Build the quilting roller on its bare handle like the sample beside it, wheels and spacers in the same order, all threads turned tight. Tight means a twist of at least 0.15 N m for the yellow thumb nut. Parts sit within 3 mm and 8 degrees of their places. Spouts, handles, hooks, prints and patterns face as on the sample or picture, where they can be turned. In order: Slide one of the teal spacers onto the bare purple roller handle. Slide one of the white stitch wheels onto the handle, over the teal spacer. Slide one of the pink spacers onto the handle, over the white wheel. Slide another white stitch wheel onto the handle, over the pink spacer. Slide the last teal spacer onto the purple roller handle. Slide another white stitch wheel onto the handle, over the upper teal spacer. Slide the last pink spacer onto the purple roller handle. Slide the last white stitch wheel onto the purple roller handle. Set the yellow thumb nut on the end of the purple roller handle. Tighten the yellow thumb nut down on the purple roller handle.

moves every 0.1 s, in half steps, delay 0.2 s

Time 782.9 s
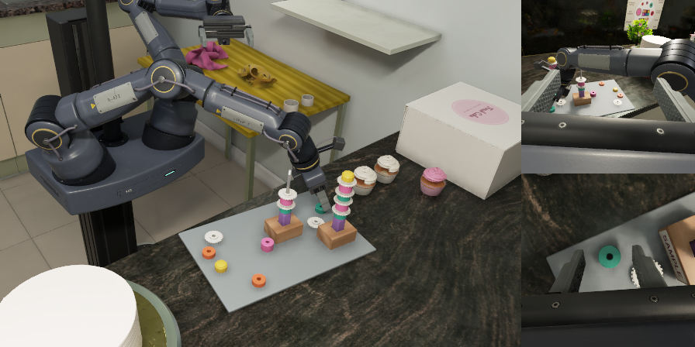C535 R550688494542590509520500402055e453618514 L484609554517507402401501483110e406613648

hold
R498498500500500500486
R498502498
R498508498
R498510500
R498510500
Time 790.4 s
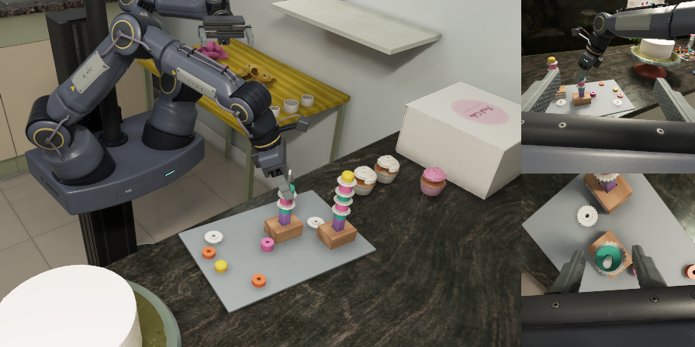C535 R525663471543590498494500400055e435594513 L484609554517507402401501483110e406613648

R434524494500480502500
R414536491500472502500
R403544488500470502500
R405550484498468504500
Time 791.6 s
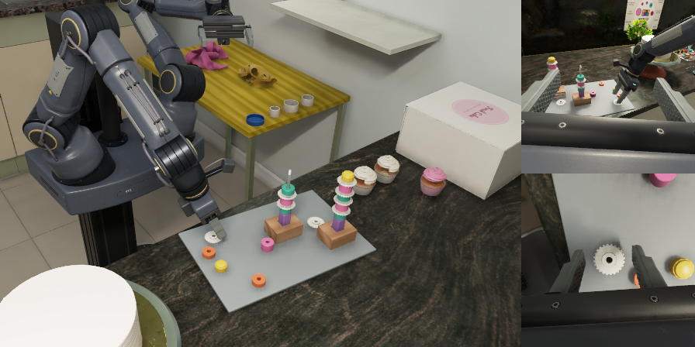C535 R484688463535592517543500410055e417585493 L484609554517507402401501483110e406613648

Re502500500
hold
R498502500
R500512500
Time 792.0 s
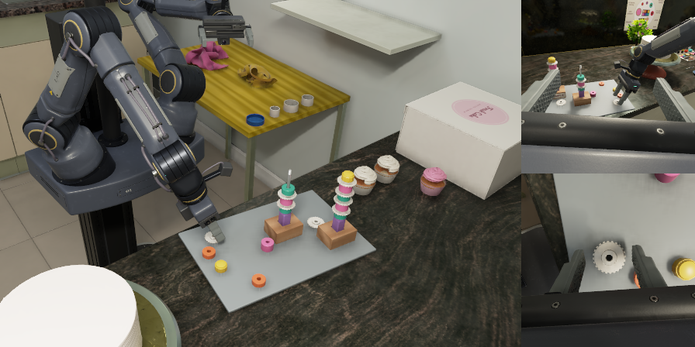C535 R483690463535592517545500411055e418585493 L484609554517507402401501483110e406613648

R500518500
R500518500
R498514500
hold
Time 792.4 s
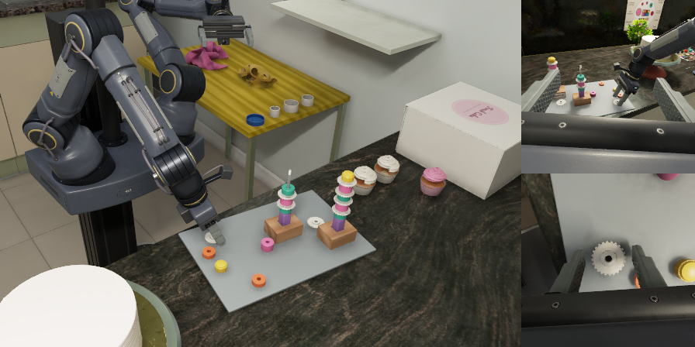C535 R484692463535592517544500410055e419586492 L484609554517507402401501483110e406613648

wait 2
R500498500500500500460
R500500500500500500460
R498500500500500500460
hold
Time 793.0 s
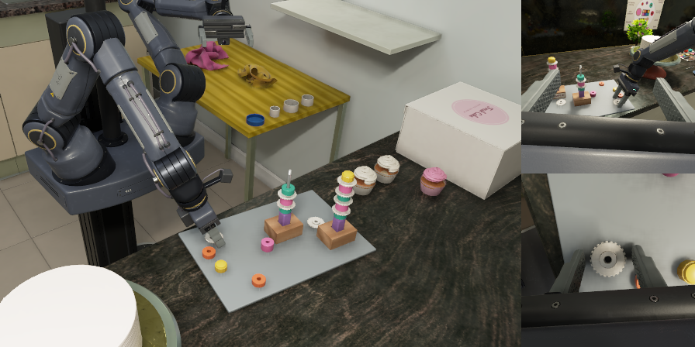C535 R484694463535592517545500411055e420587491 L484609554517507402401501483110e406613648

hold
R498498502500500500460
R498498502500500500490
R498500500500500500490
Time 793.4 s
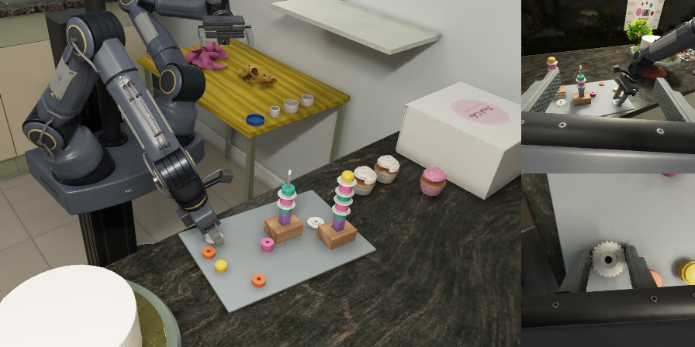C535 R484694463534592517545500411041e420587491 L484609554517507402401501483110e406613648

R500494500500500500490
R500480500500504500500
R504460500500508500500
R510430502500512500500
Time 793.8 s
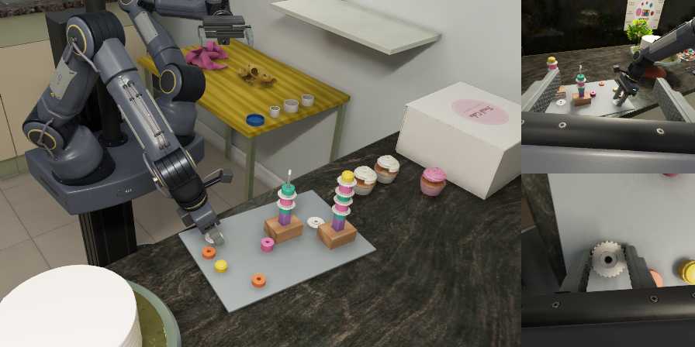C535 R484694463534592517545500410041e420587492 L484609554517507402401501483110e406613648

R520406503500516500500
R530402507500520500500
R540404510500522500500
R550408510500522500500
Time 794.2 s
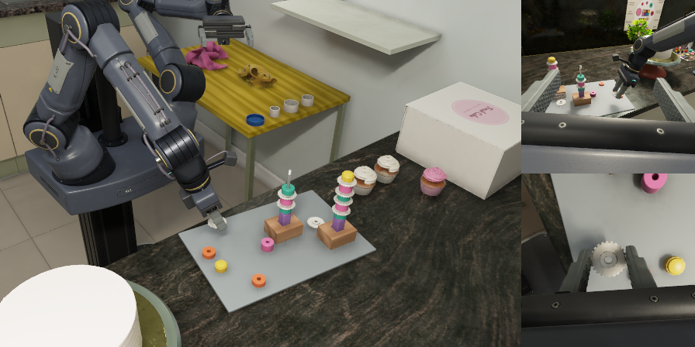C535 R486680463536592514536500407041e416582498 L484609554517507402401501483110e406613648

R560410512500522500500
R569420513500522500500
R577426515500522500500
R583440513500524500500
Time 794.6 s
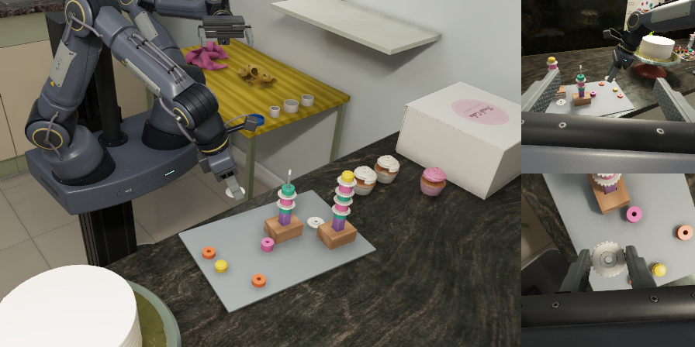C535 R497660466537592508520500402041e416581506 L484609554517507402401501483110e406613648

R587452513500522498500
R581470513500520498500
R562488510500516498500
R538504505500510498500
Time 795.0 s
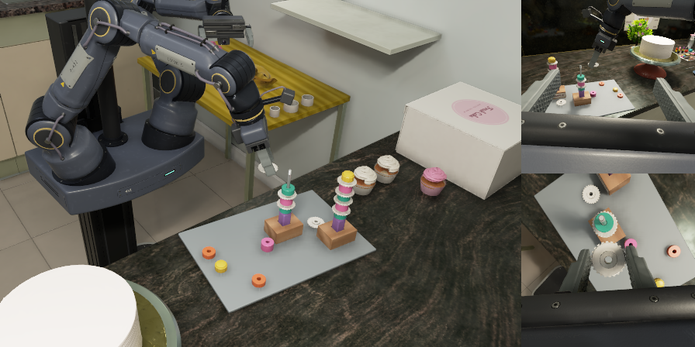C535 R515646469538593502503500400041e427587511 L484609554517507402401501483110e406613648

R518510499500506500500
hold
hold
hold
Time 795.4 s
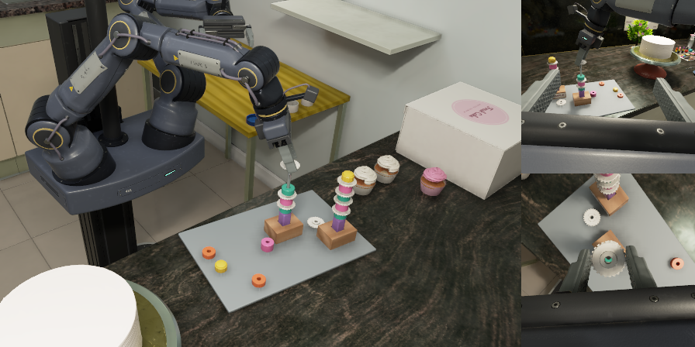C535 R525646470538593498495500400041e435594511 L484609554517507402401501483110e406613648

hold
R498500500
R498504500500500502500
R498508500500500506500
R498510500500500510500
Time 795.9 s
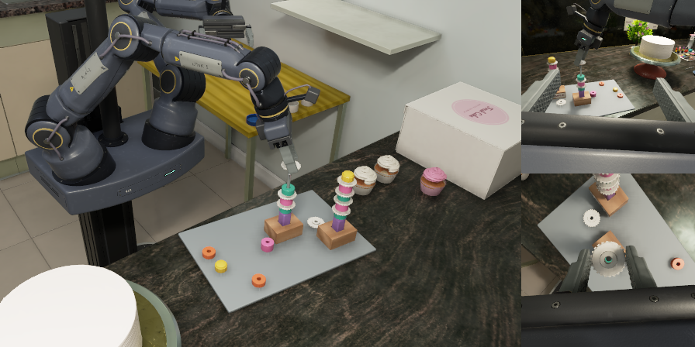C535 R525646470538593498494500400041e435594511 L484609554517507402401501483110e406613648

R498510498500500510500
R498510498500500508500
R498510500500500506500
R498510500
